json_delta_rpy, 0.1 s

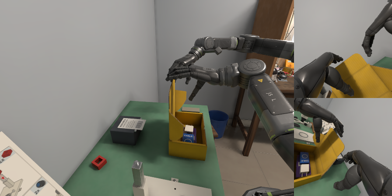R 603 -204 220, 25 23 -94, 69 64 34, 80, tips 15 -1 124, 21 94 126, 4 94 125, -13 95 122, -27 96 107. L 605 -51 248, 68 -13 -72, -71 13 -70, 96, tips 15 12 123, 21 -102 125, 4 -106 125, -13 -107 122, -28 -104 102. Base. Camera 618 483 471, 20 -87 -44, -98 -19 -7

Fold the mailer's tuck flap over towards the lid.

{"right": {"position": {"x": 0.5, "y": 0.7, "z": 0.0}}}
